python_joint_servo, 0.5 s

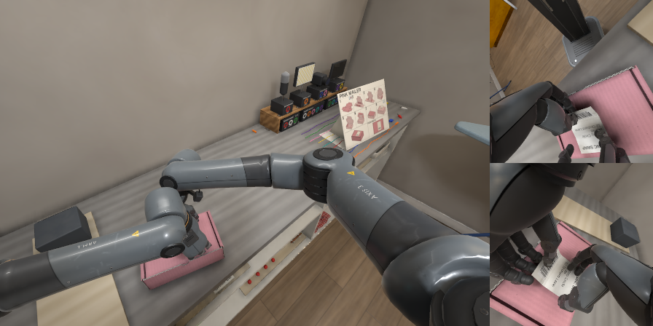R joints 72 27 -78 80 92 -64 -33, 545 48 899, -2 -29 -96, -12 95 -28, 51, tips 17 13 123, 27 80 124, 6 80 124, -16 81 121. L joints 54 48 -73 121 59 -73 -75, 485 41 908, 65 6 -76, 67 42 61, 0, tips 20 -47 120, 25 -58 122, 6 -66 124, -15 -70 121. Torso joints 711. Base. Camera 131 -24 1475, 73 -22 -65, -29 -96 0
right.servo_j([1.258, 0.477, -1.356, 1.402, 1.599, -1.111, -0.575])
right.gripper.move(0.051)
right.move_thumb(0.017, 0.013, 0.123)
right.move_index(0.027, 0.080, 0.124)
right.move_middle(0.006, 0.080, 0.124)
right.move_ring(-0.016, 0.081, 0.121)
left.servo_j([0.947, 0.842, -1.278, 2.112, 1.038, -1.267, -1.307])
left.gripper.move(0.000)
left.move_thumb(0.020, -0.047, 0.120)
left.move_index(0.025, -0.058, 0.122)
left.move_middle(0.006, -0.066, 0.124)
left.move_ring(-0.015, -0.070, 0.121)
torso.move(0.711)
base.move(0.000, 0.000, 0.000)

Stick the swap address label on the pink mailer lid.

right.servo_j([1.258, 0.535, -1.363, 1.431, 1.620, -1.113, -0.602])
right.gripper.move(0.052)
right.move_index(0.027, 0.082, 0.124)
right.move_middle(0.006, 0.081, 0.125)
right.move_ring(-0.016, 0.082, 0.121)
left.servo_j([0.947, 0.841, -1.278, 2.110, 1.037, -1.266, -1.308])
left.move_thumb(0.023, -0.059, 0.115)
left.move_index(0.023, -0.050, 0.118)
left.move_ring(-0.014, -0.070, 0.121)
torso.move(0.712)
